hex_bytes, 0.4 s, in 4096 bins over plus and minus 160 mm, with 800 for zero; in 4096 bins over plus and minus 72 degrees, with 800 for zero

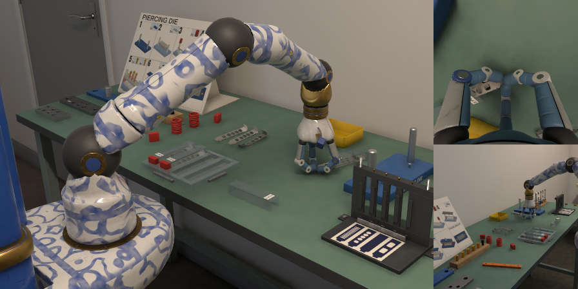R 217 659 1334, 0 100 -1, -86 1 51, 4, tips 0 -14 132, 3 2 131, -11 7 131. Base. Camera 663, -2 40 92, 100 4 0

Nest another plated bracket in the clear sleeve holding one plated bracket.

6DE74C8047FD8057D3FC9800800800800800800800800800800800800
